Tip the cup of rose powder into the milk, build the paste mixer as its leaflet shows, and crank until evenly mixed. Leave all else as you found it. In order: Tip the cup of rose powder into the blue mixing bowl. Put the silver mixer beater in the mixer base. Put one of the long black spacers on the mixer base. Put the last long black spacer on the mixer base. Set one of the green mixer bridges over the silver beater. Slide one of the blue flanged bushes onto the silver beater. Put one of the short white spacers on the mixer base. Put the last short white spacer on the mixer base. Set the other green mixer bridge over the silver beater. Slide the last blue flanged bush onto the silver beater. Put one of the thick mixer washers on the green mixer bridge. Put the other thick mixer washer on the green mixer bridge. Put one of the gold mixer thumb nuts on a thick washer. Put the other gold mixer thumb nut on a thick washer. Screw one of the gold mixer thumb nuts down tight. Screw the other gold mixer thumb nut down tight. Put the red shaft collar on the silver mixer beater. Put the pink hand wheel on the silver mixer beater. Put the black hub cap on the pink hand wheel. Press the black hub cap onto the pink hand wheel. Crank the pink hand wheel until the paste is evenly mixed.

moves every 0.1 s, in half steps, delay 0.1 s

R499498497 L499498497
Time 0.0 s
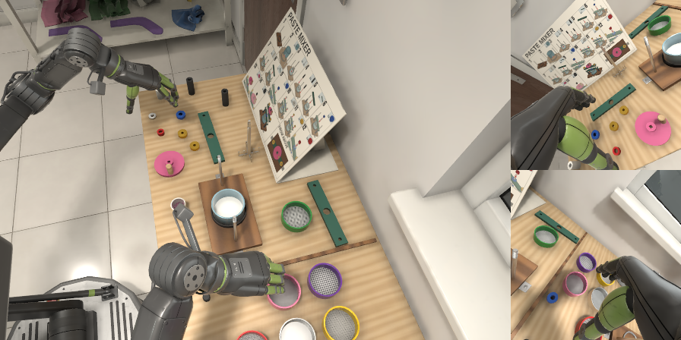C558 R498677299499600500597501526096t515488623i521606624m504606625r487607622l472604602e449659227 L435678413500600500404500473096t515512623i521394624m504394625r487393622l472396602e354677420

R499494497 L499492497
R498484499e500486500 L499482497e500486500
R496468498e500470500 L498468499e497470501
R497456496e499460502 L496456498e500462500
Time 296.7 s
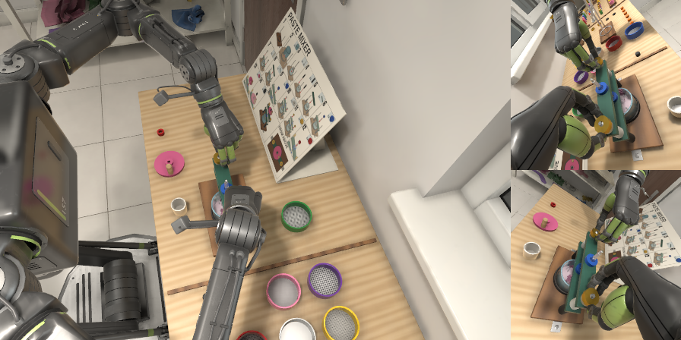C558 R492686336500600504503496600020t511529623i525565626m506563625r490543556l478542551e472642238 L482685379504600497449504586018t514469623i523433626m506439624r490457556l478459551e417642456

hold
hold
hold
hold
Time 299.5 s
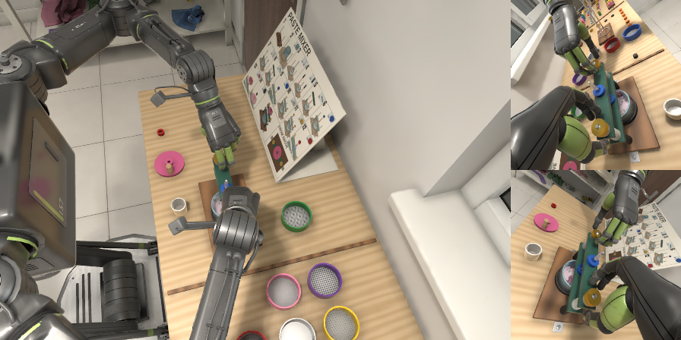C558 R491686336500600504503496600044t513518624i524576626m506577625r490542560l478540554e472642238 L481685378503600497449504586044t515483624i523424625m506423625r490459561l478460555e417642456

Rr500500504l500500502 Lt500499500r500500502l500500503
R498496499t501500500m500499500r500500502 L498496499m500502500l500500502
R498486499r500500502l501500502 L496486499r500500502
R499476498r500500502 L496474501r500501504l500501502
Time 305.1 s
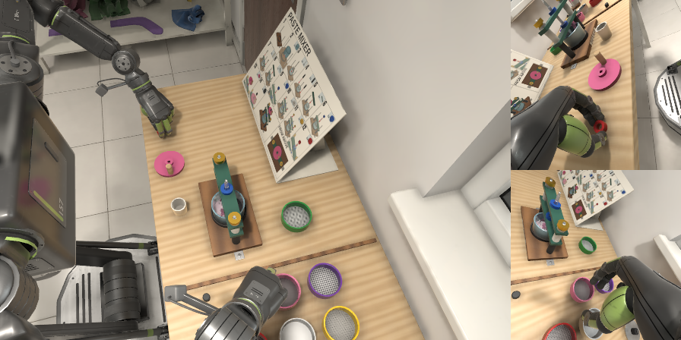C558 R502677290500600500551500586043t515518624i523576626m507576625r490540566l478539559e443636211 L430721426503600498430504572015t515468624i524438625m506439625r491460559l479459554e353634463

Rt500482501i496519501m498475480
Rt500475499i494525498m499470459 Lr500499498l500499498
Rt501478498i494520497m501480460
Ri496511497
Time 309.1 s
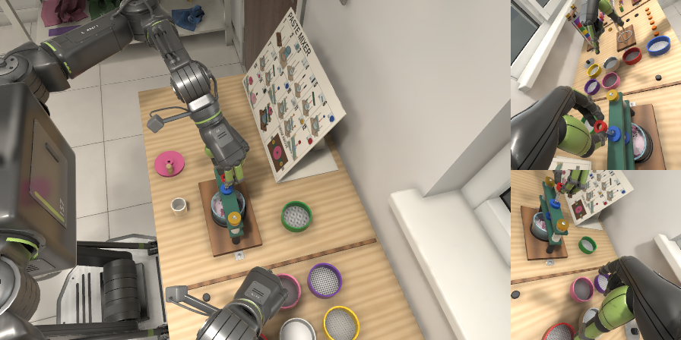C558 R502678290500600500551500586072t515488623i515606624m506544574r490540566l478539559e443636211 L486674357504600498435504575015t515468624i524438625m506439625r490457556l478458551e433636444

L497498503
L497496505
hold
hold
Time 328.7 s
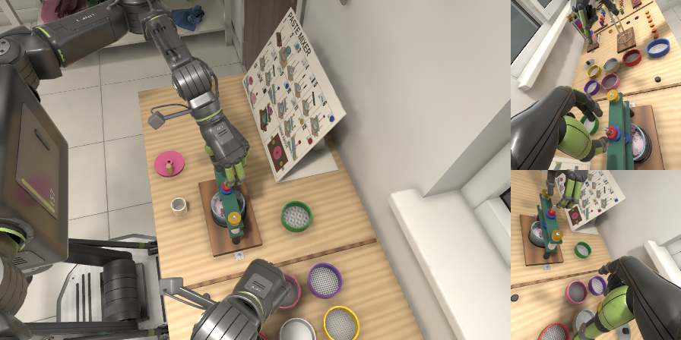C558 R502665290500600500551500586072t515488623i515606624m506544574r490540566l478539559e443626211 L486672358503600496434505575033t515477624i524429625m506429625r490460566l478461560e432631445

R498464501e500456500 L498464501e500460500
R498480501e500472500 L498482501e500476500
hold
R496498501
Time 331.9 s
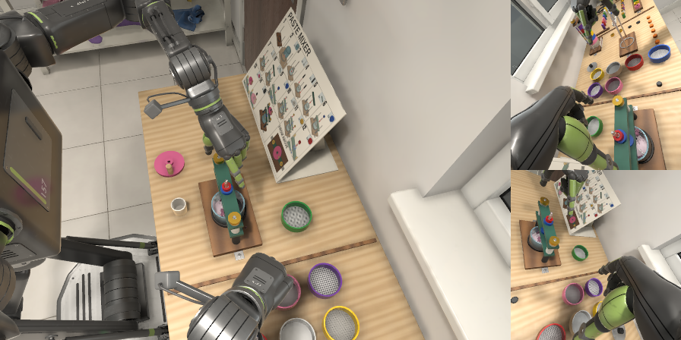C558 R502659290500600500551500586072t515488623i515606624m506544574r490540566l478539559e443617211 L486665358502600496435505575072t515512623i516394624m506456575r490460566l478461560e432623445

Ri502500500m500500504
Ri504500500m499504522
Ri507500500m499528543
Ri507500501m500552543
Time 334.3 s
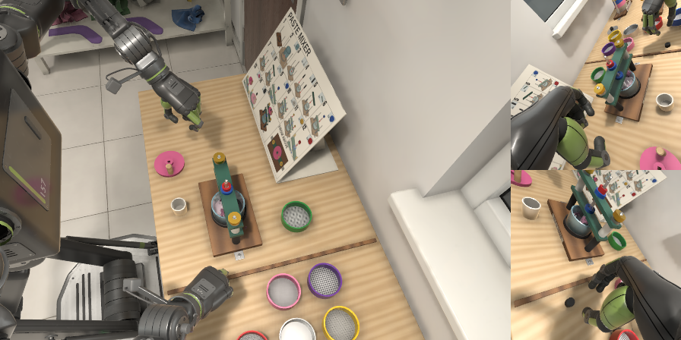C558 R475709300501600502558497582028t515524624i523565625m506567625r490540566l478539559e443630212 L458682398506600497411507546021t516479606i517430607m506456574r490460565l478461559e382625466

R486526505t500502500i500501500m500499500r500501500 L462590517502482501500i500498500m500500501r500500501e476518498
Rt500510498i499495499m500495499r500500497l501500499 L457590505502482499500l500500501e485524496
Rt500502500i500499500m500499500r500500499l501500500 L453584498501484498500e487528494
R501498498t500499501i500502501m500502501r500500501 L451574491501486498500
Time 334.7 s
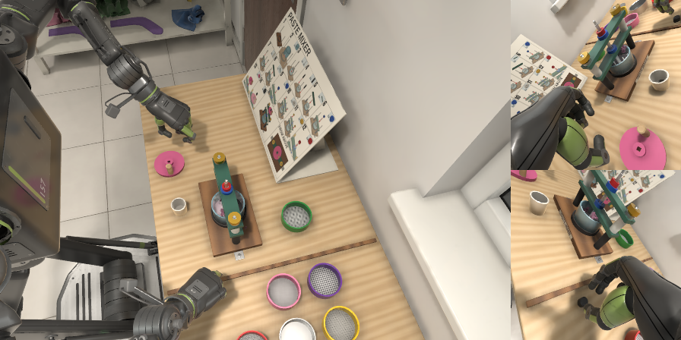C558 R474713300502600502558497582019t515530623i523564625m506564624r490540565l479539559e443632213 L449703400506600498406507533020t516478606i517428607m506456574r490460566l479461560e377631466

L455560490501488498500
Rl500500501 L467538491501492498500
L481520495
L493508496500498500500
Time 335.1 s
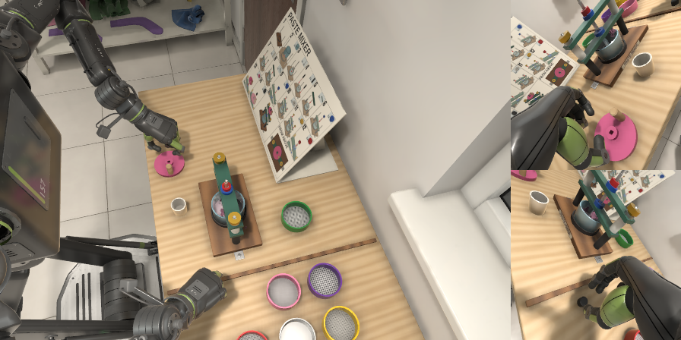C558 R474713300502600502558497582026t515526625i523567626m506567625r490541566l479539560e443632213 L441712398508600498404508528020t516478606i517428607m506456574r490460566l479461560e375635465

hold
hold
hold
hold
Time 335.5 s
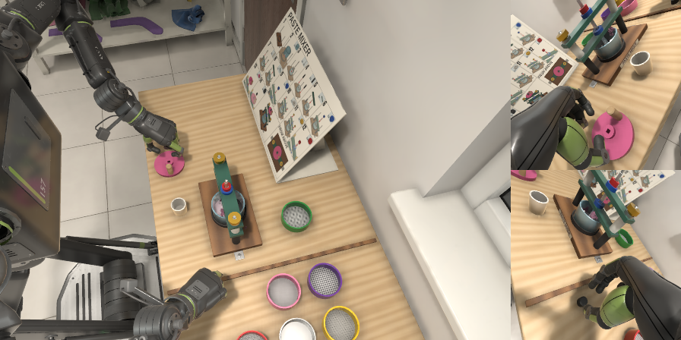C558 R474713300502600502558497582026t515526625i523567626m506568625r490541566l479539560e443632213 L441713398507600498404508527020t516478606i517428607m506456574r490460566l479461560e375636464

hold
hold
hold
L500500500
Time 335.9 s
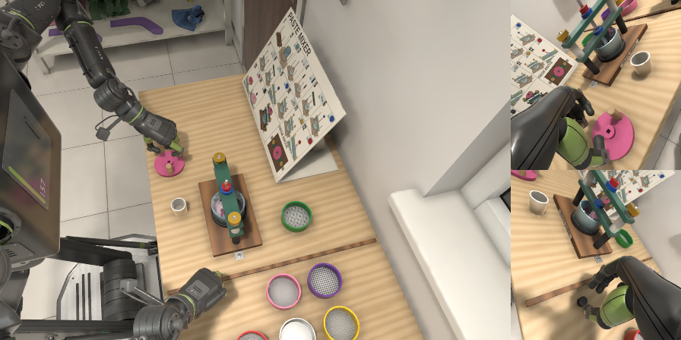C558 R474713300502600502558497582026t515526625i523567626m506568625r490541566l479539560e443632213 L441713398507600498404508527020t516478606i517428607m506456574r490460566l479461560e375636464

hold
hold
hold
hold
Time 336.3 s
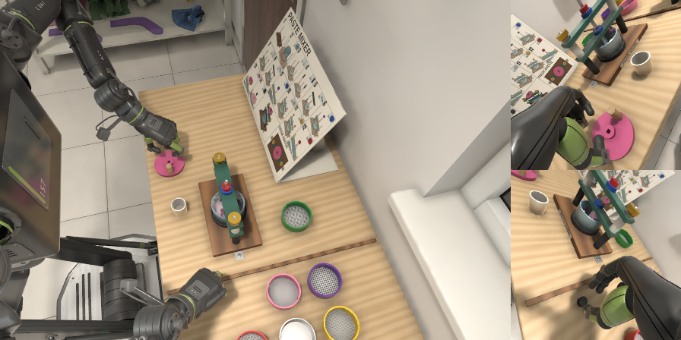C558 R474713300502600502558497582026t515526625i523567626m506568625r490541566l479539560e443632213 L441713398507600498404508527020t516478606i517428607m506456574r490460566l479461560e376636464

hold
hold
hold
hold
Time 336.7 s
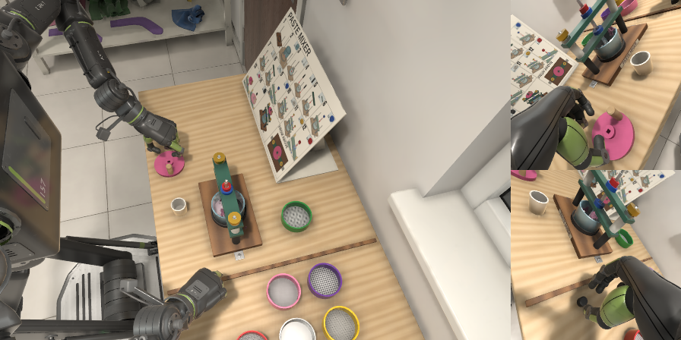C558 R474713300502600502558497582026t515526625i523567626m506568625r490541566l479539560e443632213 L441713398507600498404508527020t516478606i517428607m506456574r490460566l479461560e376636464

hold
hold
hold
hold
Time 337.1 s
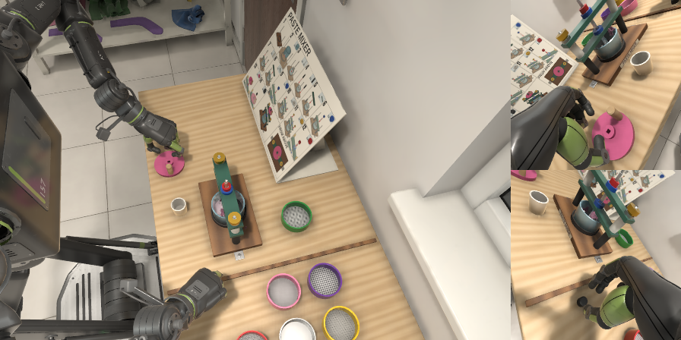C558 R474713300502600502558497582026t515526625i523567626m506568625r490541566l479539560e443632213 L441713398507600498404508527020t516478606i517428607m506456574r490460566l479461560e376636464

hold
hold
hold
hold
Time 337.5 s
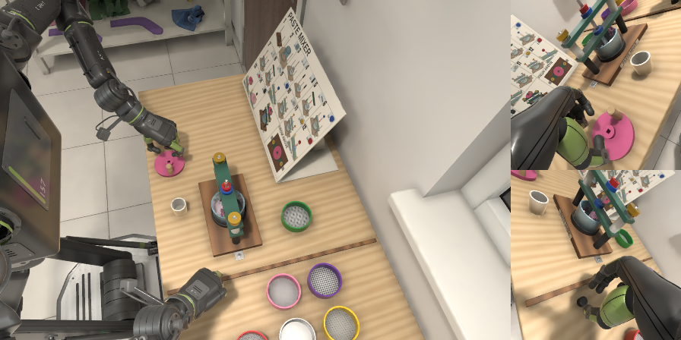C558 R474713300502600502558497582026t515526625i523567626m506568625r490541566l479539560e443632213 L441713398507600498404508527020t516478606i517428607m506456574r490460566l479461560e376636464

hold
hold
hold
hold
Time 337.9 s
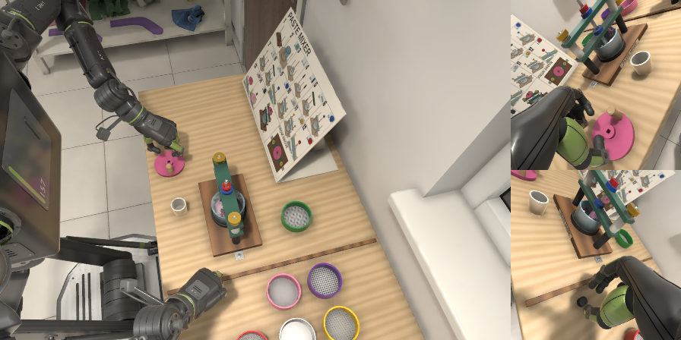C558 R474713300502600502558497582026t515526625i523567626m506568625r490541566l479539560e443632213 L441713398507600498404508527020t516478606i517428607m506456574r490460566l479461560e376636464

hold
hold
hold
hold
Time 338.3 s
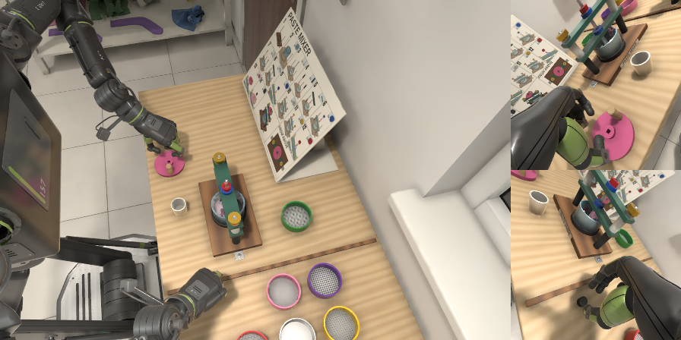C558 R474713300502600502558497582026t515526625i523567626m506568625r490541566l479539560e443632213 L441713398507600498404508527020t516478606i517428607m506456574r490460566l479461560e376636464

hold
hold
hold
hold
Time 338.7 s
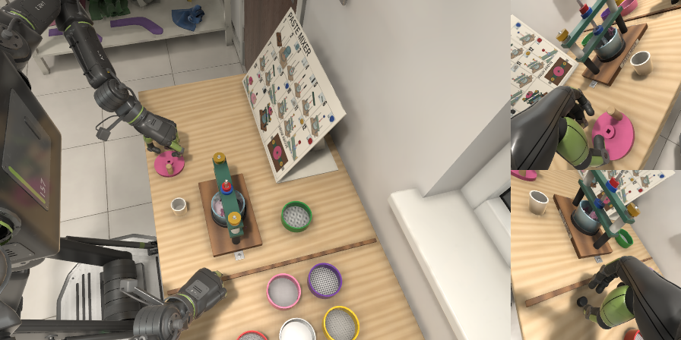C558 R474713300502600502558497582026t515526625i523567626m506568625r490541566l479539560e443632213 L441713398507600498404508527020t516478606i517428607m506456574r490460566l479461560e376636464

hold
hold
hold
hold
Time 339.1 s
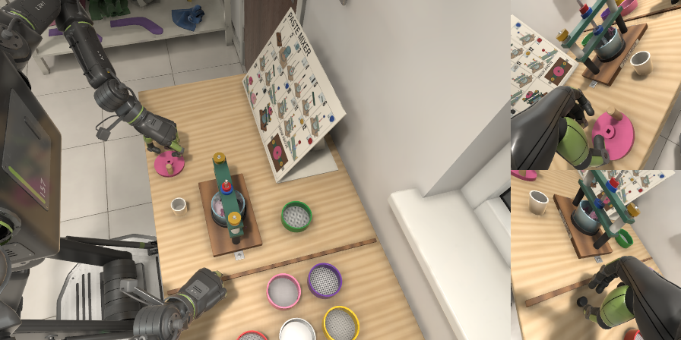C558 R474713300502600502558497582026t515526625i523567626m506568625r490541566l479539560e443632213 L441713398507600498404508527020t516478606i517428607m506456574r490460566l479461560e376636464

hold
hold
hold
hold
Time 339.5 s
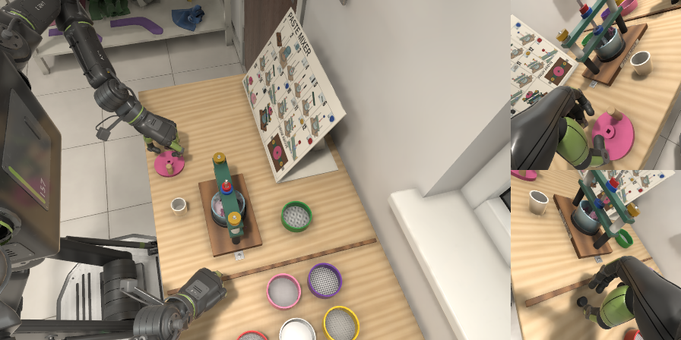C558 R474713300502600502558497582026t515526625i523567626m506568625r490541566l479539560e443632213 L441713398507600498404508527020t516478606i517428607m506456574r490460566l479461560e376636464

hold
hold
hold
hold
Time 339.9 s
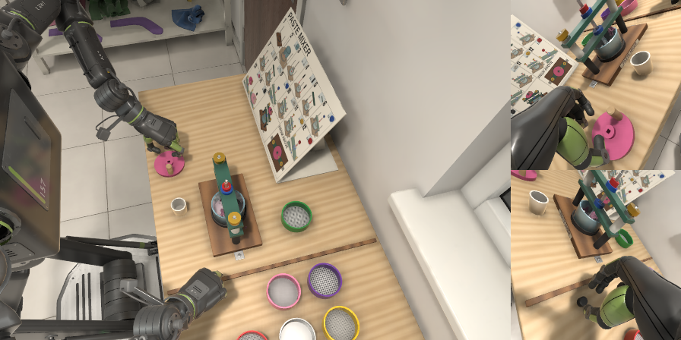C558 R474713300502600502558497582026t515526625i523567626m506568625r490541566l479539560e443632213 L441713398507600498404508527020t516478606i517428607m506456574r490460566l479461560e376636464

hold
hold
hold
hold
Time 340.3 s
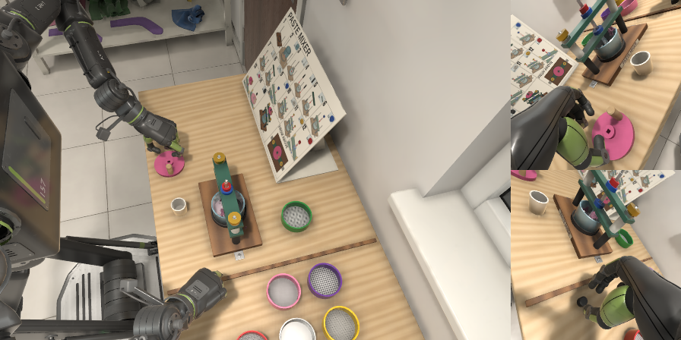C558 R474713300502600502558497582026t515526625i523567626m506568625r490541566l479539560e443632213 L441713398507600498404508527020t516478606i517428607m506456574r490460566l479461560e376636464

hold
hold
hold
hold
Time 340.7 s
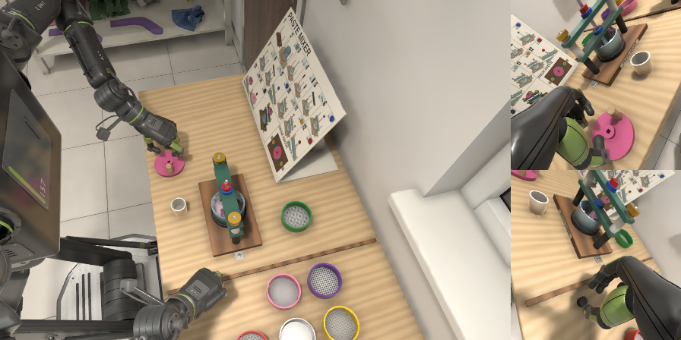C558 R474713300502600502558497582026t515526625i523567626m506568625r490541566l479539560e443632213 L441713398507600498404508527020t516478606i517428607m506456574r490460566l479461560e376636464

hold
hold
hold
hold
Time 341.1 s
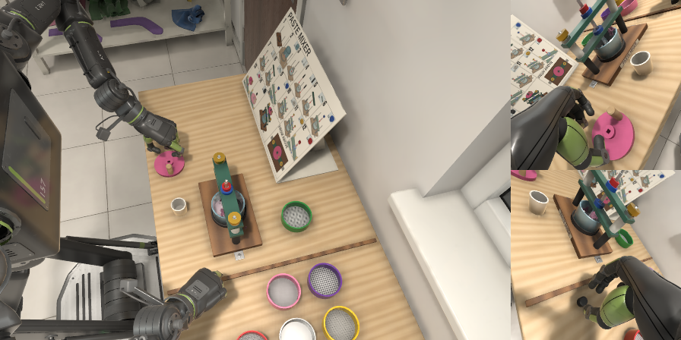C558 R474713300502600502558497582026t515526625i523567626m506568625r490541566l479539560e443632213 L441713398507600498404508527020t516478606i517428607m506456574r490460566l479461560e376636464

hold
hold
hold
hold
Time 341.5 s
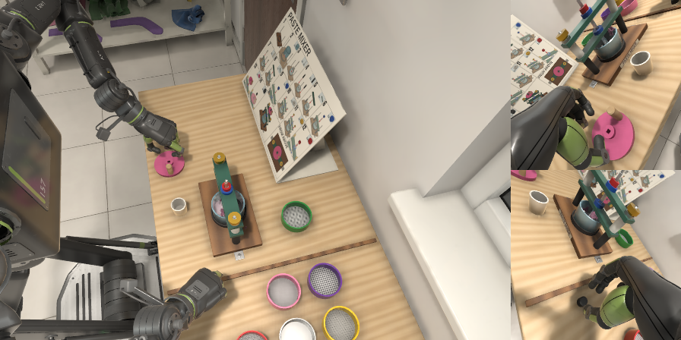C558 R474713300502600502558497582026t515526625i523567626m506568625r490541566l479539560e443632213 L441713398507600498404508527020t516478606i517428607m506456574r490460566l479461560e376636464

hold
hold
hold
hold
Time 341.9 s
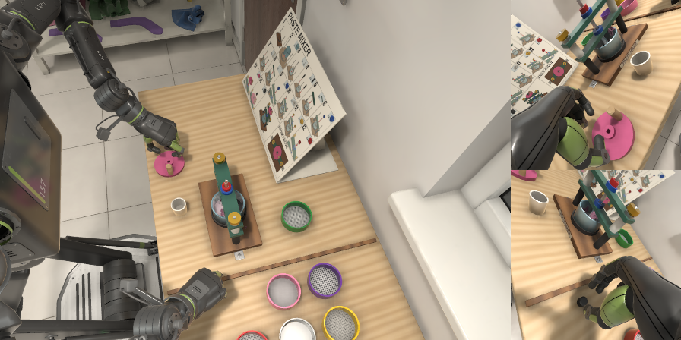C558 R474713300502600502558497582026t515526625i523567626m506568625r490541566l479539560e443632213 L441713398507600498404508527020t516478606i517428607m506456574r490460566l479461560e376636464

hold
hold
hold
hold
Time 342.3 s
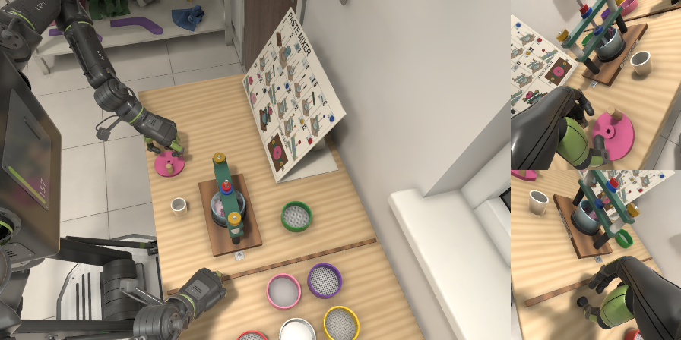C558 R474713300502600502558497582026t515526625i523567626m506568625r490541566l479539560e443632213 L441713398507600498404508527020t516478606i517428607m506456574r490460566l479461560e376636464

hold
hold
hold
hold
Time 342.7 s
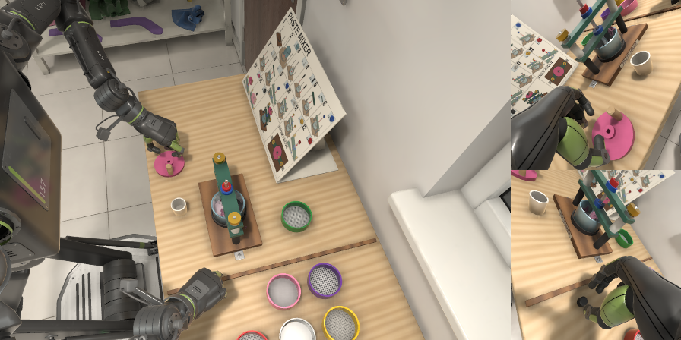C558 R474713300502600502558497582026t515526625i523567626m506568625r490541566l479539560e443632213 L441713398507600498404508527020t516478606i517428607m506456574r490460566l479461560e376636464

hold
hold
hold
hold
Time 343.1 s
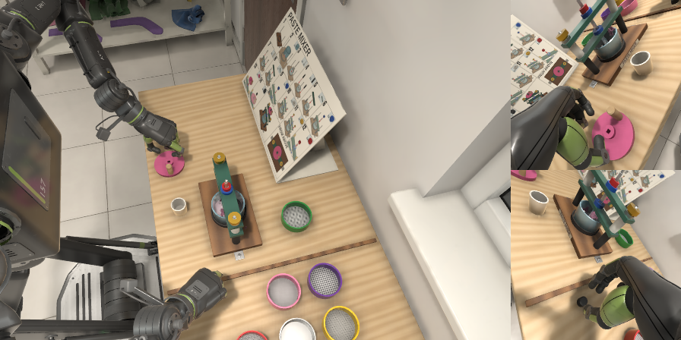C558 R474713300502600502558497582026t515526625i523567626m506568625r490541566l479539560e443632213 L441713398507600498404508527020t516478606i517428607m506456574r490460566l479461560e376636464

hold
hold
hold
hold
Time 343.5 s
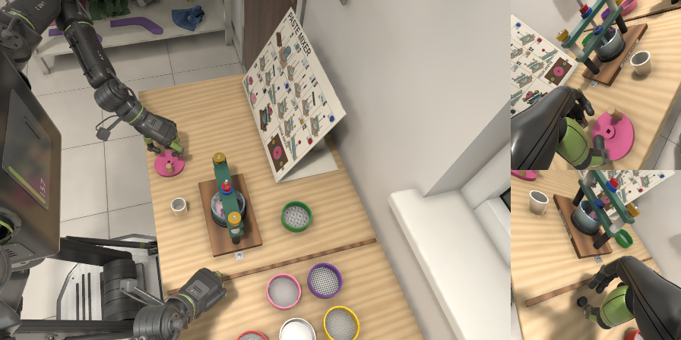C558 R474713300502600502558497582026t515526625i523567626m506568625r490541566l479539560e443632213 L441713398507600498404508527020t516478606i517428607m506456574r490460566l479461560e376636464

hold
hold
hold
hold
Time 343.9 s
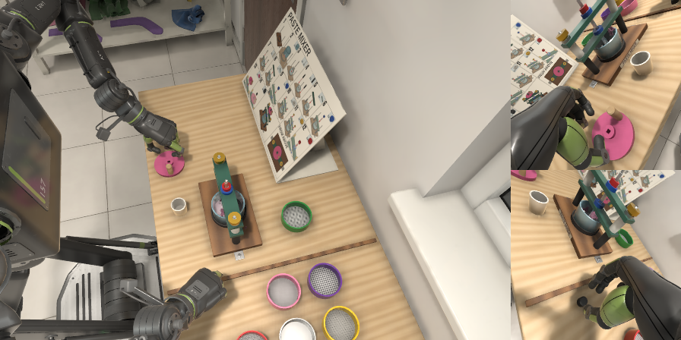C558 R474713300502600502558497582026t515526625i523567626m506568625r490541566l479539560e443632213 L441713398507600498404508527020t516478606i517428607m506456574r490460566l479461560e376636464

hold
hold
hold
hold
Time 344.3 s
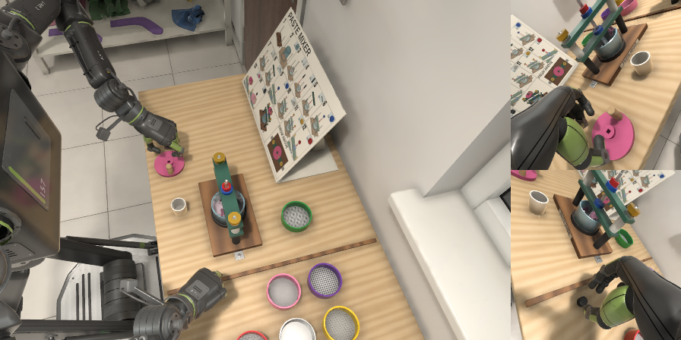C558 R474713300502600502558497582026t515526625i523567626m506568625r490541566l479539560e443632213 L441713398507600498404508527020t516478606i517428607m506456574r490460566l479461560e376636464

hold
L499508498502500501500
L501518498
L500530500
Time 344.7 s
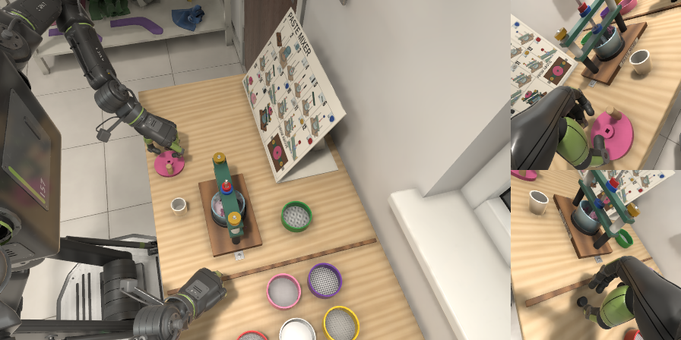C558 R474713300502600502558497582026t515526625i523567626m506568625r490541566l479539560e443632213 L441715398507600499404507527020t516478606i517428607m506456574r490460566l479461560e376637464

L500540500502498501500
L498538499
L498530499
L500518500
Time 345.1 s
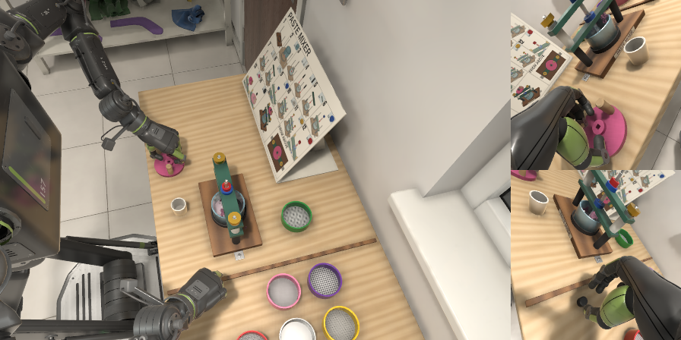C558 R474713300502600502558497582026t515526625i523567626m506568625r490541566l479539560e443632213 L442723398507600500404507526020t516478606i517428607m506456574r490460566l479461560e378642463

L500510500
hold
hold
L499504502t501489501i501511501
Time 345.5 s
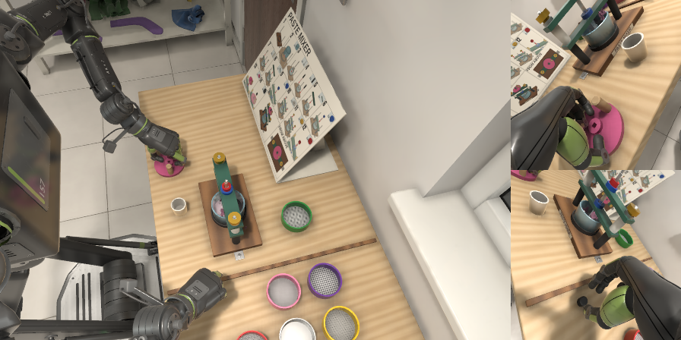C558 R474713300502600502558497582026t515526625i523567626m506568625r490541566l479539560e443632213 L442724398507600500404507526020t516477606i517428607m506456574r490460566l479461560e378643462

hold
Lt501496501i500500499
Lt501501499i500500497m500500498r500500499l500500499
Lt501498498i501504496m500500497r500500497l501500497
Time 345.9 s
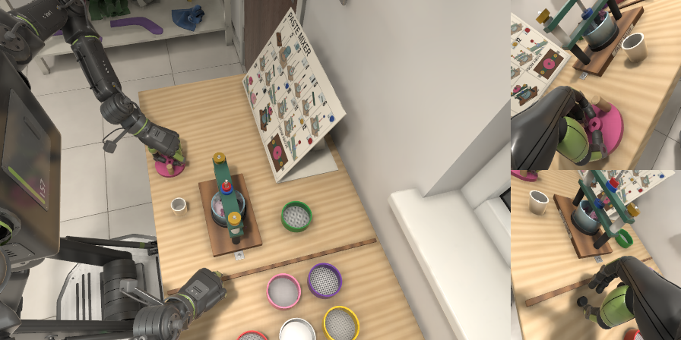C558 R474713300502600502558497582026t515526625i523567626m506568625r490541566l479539560e443632213 L442724398507600500404507526010t516470606i517433608m506456574r490460566l479461560e378643462

Lt501496498i501507497m500500497
L498498501t501495499i501508498m500500497r500500497l501499497
L498490501t501493499m500500497r500500497
L500484500t501492498i501508498m500500497l500500498
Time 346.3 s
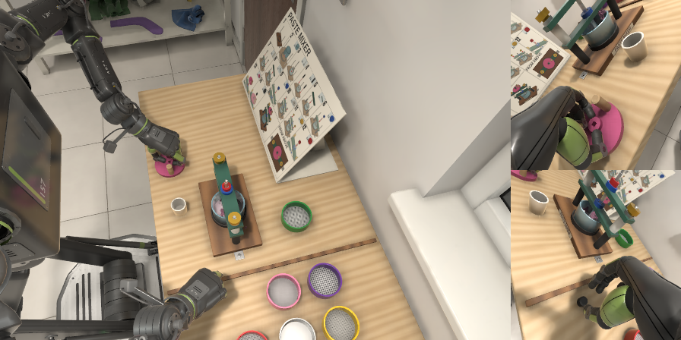C558 R474713300502600502558497582026t515526625i523567626m506568625r490541566l479539560e443632213 L441724398507600500404506526009t517470605i518435607m506456570r490460562l479460556e378643462

L500480500t501491497i501508497m500500497r500500497l500500498
L498480499i501509497m500500497l500500498
L498478499
L500480500t501490496m500500497r500499497l500499498
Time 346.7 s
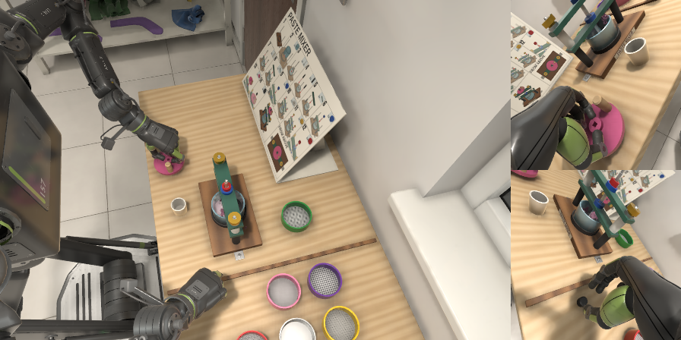C558 R474713300502600502558497582026t515526625i523567626m506568625r490541566l479539560e443632213 L441720398507600500404507526009t517470606i518436608m506456566r490460559l479460553e377640463

L500480500
L500484500
Li502509496m500499498r500499499l500499499
hold
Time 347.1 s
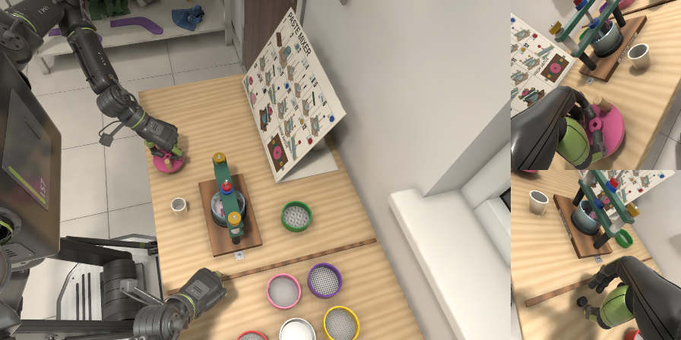C558 R474713300502600502558497582026t515526625i523567626m506568625r490541566l479539560e443632213 L442717398507600500404507526009t517470606i518436608m506456564r490459557l478459552e377639464

L498498499
Lr499498499
hold
hold
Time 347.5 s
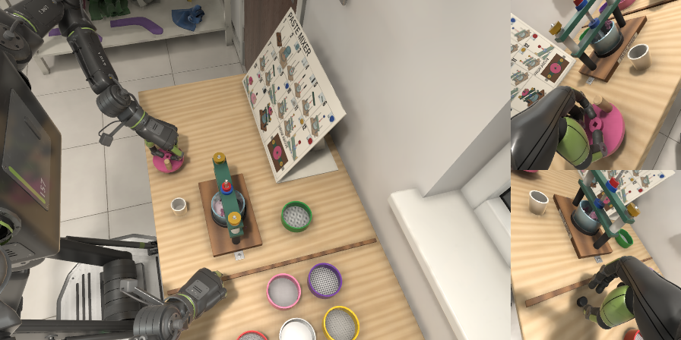C558 R474713300502600502558497582026t515526625i523567626m506568625r490541566l479539560e443632213 L442717398507600500404507526009t517470606i518436608m506455562r490457556l478458551e377639464

hold
hold
R498506499 L508488500500504500500
R498514499e507504506 L519476499500508500500
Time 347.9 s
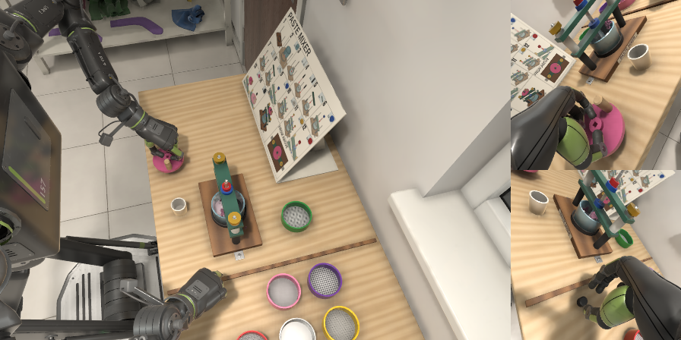C558 R474714300502600502558497582026t515526625i523567626m506568625r490541566l479539560e443633213 L442716398507600500404506527009t517470606i518436608m506455562r490457556l478458551e377639464

R500524500500502500500e509508506 L533458494500512500500
R502528499 L546440490500518500500
R499530498 L552426483500522500500
R498524499 L552418477500526500500e544468506
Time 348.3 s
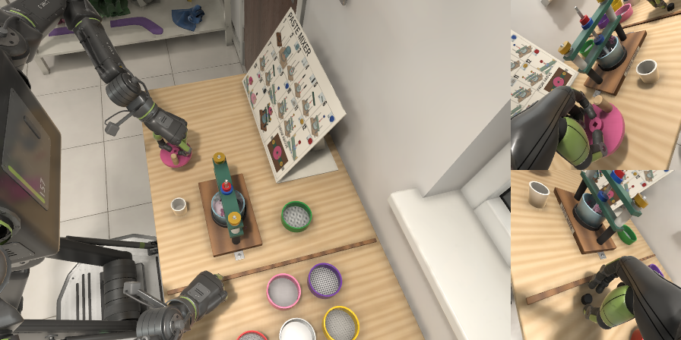C558 R474720300502600502559497581026t515526625i523567626m506568625r490541566l479539560e445635214 L452704396506600499408506539009t517470606i518436608m506455562r490457556l478458551e383634465

R498516499 L545414471498528499500e549464501
R498508499t500506500i500494500m500494500 L536414464498528499500
Rm500489500 L528416456500528500500
Rt500507500i500493500m500494500 L524418448500530500500
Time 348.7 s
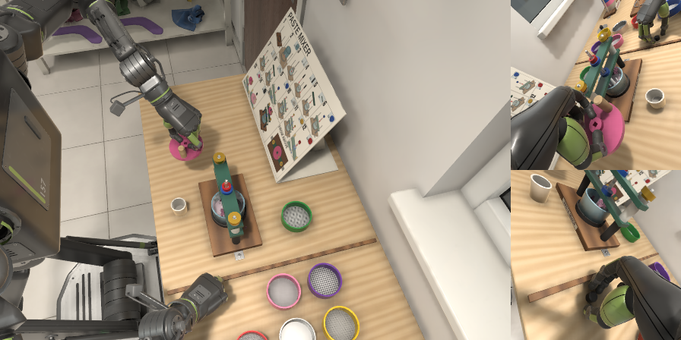C558 R474722300502600502558497581018t515529625i523563626m506562626r490541566l479539560e445636215 L460686388506600498419506558009t517470606i518436608m506455562r490457556l478458551e394627464

Rt500507500i500494500m500494500 L529428439498530501500
Rt500507499 L538442436498530501500
Rt500506498i500498499m500498499r500500499 L550460435500530500500
Rt501511496i499496498m500496497r500500497l500500498 L563476434500528500500e594484457
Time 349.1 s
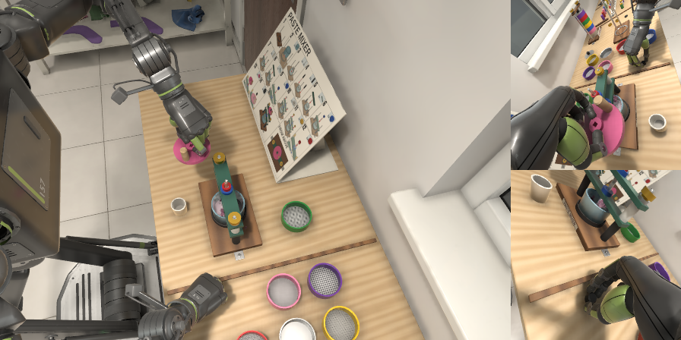C558 R474722300502600502558497581012t515531625i524559626m506558626r490541566l479539560e445636215 L469673374505600496435506575009t517470606i518436608m506455562r490457556l478458551e412623459

Rt501516494i499493497m500493496 L569490434498528499500
Rt501516495i499492497r500500497l501500497 L568496437498526499500
Rm499492497r500500497 L555502448498522499500
Ri498492497r500500497l501500498 L541506463499516498500i501508496
